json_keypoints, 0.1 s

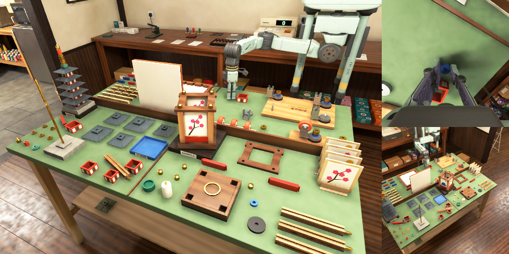R 617 -447 25, 0 0 -100, -91 -42 0, 22. Base. Camera 1796 -100 642, -74 -38 -56, -43 90 -5
{"arm": {"points": [616.2, -446.9, 145.4, 635.5, -438.3, 25.5, 597.6, -456.0, 25.4]}, "base": [0.0, 0.0, 0.000]}

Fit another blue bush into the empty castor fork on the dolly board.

{"arm": {"points": [616.2, -446.9, 183.3, 632.0, -439.8, 63.3, 600.9, -454.4, 63.3]}, "base": [0.0, 0.1, 0.000]}
